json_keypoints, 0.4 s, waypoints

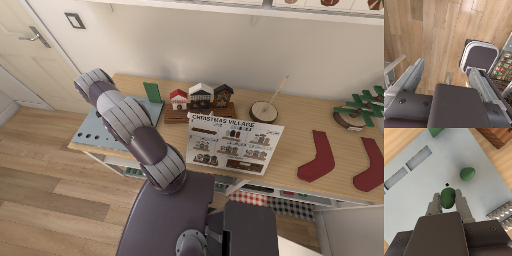R 416 -540 126, -16 -34 -93, -90 44 -1, 30. L 301 453 208, 0 0 -100, 0 -100 0, 94. Base. Head -80 59. Camera -46 -68 833, 9 -51 -86, -98 -17 0
{"right": {"points": [435.5, -498.8, 236.7, 438.6, -551.0, 125.9, 394.0, -528.9, 125.4]}, "left": {"points": [300.9, 453.2, 328.5, 300.6, 396.2, 208.5, 300.6, 510.2, 208.5]}, "base": [0.0, 0.0, 0.000], "head": [-1.396, 1.029]}

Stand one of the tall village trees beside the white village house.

{"right": {"points": [442.8, -464.5, 285.7, 449.2, -513.7, 174.0, 406.0, -496.4, 173.6]}, "left": {"points": [300.7, 453.9, 328.2, 300.5, 396.8, 208.2, 300.5, 510.8, 208.2]}, "base": [-0.1, 0.1, 0.000]}
